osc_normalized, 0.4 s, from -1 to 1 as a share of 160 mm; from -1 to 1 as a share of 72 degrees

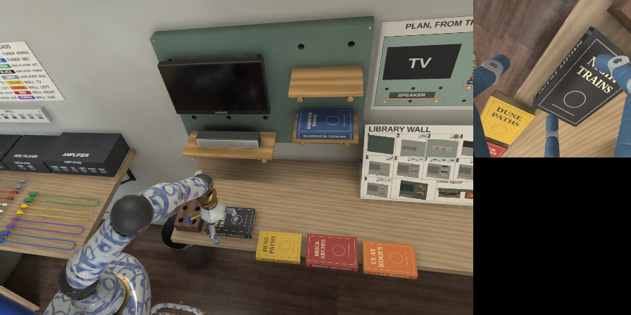R 386 -293 97, -4 -2 -100, 100 8 -4, 104, tips 0 -60 146, 52 30 147, -52 30 146. Base. Camera -211 -687 1186, 63 27 -73, 20 -96 -18

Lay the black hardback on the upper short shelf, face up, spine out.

[0.139, -0.034, 0.087, 0.024, 0.039, 0.361, -0.47, 0.000, 0.000, 0.000, 0.000, 0.000, 0.000, 0.000, 0.000, 0.000, 0.000, 0.000, 0.000]
